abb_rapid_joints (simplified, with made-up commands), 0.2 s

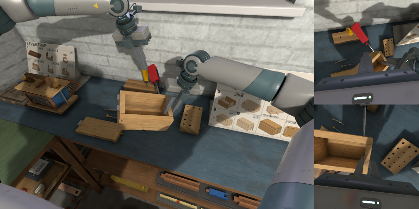R joints 90 34 -90 104 99 -72 43, 587 -55 130, -4 35 -94, 43 -84 -33, 19. L joints 117 26 -106 93 -73 72 -118, 674 76 284, 21 -16 -96, -4 -99 16, 0. Torso joints 712. Base. Camera 131 -166 636, 67 24 -70, 30 -95 -4
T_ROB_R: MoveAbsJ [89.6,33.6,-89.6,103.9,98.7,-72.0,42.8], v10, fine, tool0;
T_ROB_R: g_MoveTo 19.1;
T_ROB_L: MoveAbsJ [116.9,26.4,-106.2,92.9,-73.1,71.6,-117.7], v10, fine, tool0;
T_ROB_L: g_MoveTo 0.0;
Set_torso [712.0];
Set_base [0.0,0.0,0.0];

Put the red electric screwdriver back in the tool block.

T_ROB_R: MoveAbsJ [89.1,34.6,-88.9,104.1,99.3,-70.9,42.2], v20, fine, tool0;
T_ROB_R: g_MoveTo 0.0;
T_ROB_L: MoveAbsJ [117.0,26.3,-106.3,92.9,-73.2,71.7,-117.8], v10, fine, tool0;
Set_base [0.0,0.1,0.0];
